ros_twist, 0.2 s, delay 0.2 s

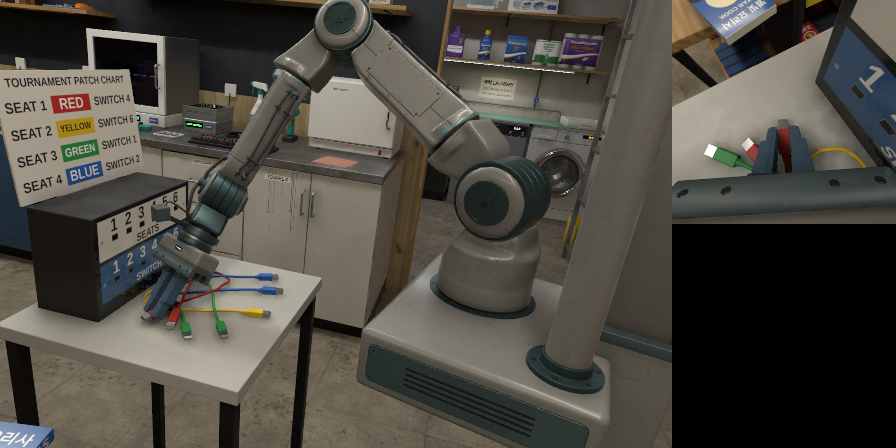R 535 239 20, 13 58 -81, 98 -21 1, 13. Base. Camera -46 743 453, 43 -84 -33, -87 -48 10

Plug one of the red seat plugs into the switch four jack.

twist: {linear: {x: 0.031, y: -0.085, z: 0.064}, angular: {x: -0.13, y: 0.08, z: -0.95}}
gripper: {position: 0.000}
cmd_vel: {linear: {x: 0.000, y: 0.000}, angular: {z: 0.00}}
